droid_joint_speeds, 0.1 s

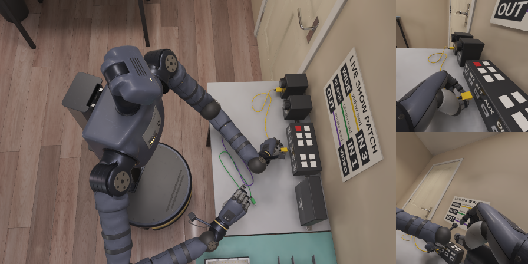R joints 34 55 -56 106 1 31 69, 485 -75 1034, 21 87 -44, 29 37 88, 13, tips 15 27 124, 15 67 125, 6 43 74, -10 40 66, -21 39 59. L joints 35 5 -42 67 -29 -102 155, 631 214 839, 66 24 -71, 35 -94 0, 6, tips 15 -33 124, 15 -61 126, 7 -46 63, -10 -43 56, -22 -42 51. Torso joints 734. Base. Camera 388 -413 2322, -9 37 -93, 95 31 3

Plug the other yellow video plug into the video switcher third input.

[0.01, 0.00, 0.00, -0.01, 0.00, 0.00, 0.00, 0.86, 0.000, 0.000, 0.000, 0.000, 0.000, 0.000, 0.000, 0.000, 0.000, 0.000, 0.000, 0.000, 0.000, 0.000, 0.000, 0.04, 0.02, -0.10, -0.14, -0.11, 0.13, 0.05, 1.00, 0.000, 0.000, 0.000, 0.000, 0.000, 0.000, 0.000, 0.000, 0.000, 0.000, 0.000, 0.000, 0.000, 0.000, 0.000, 0.000, 0.000, 0.000, 0.00]
